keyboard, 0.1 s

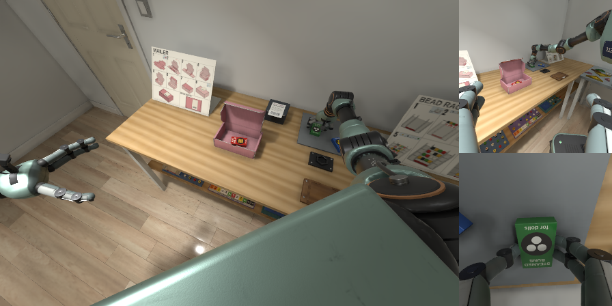R 485 644 618, 10 97 24, -91 -1 41, 45, tips 0 -29 144, 12 33 146, -12 32 146. L -344 346 199, 89 21 40, 41 -1 -91, 126, tips 0 84 140, 12 -83 141, -12 -83 141. Base. Head -22 55. Camera 672, 0 82 57, 100 0 0

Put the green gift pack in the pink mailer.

R> x16 thumb 0 2 0 middle 0 -1 0
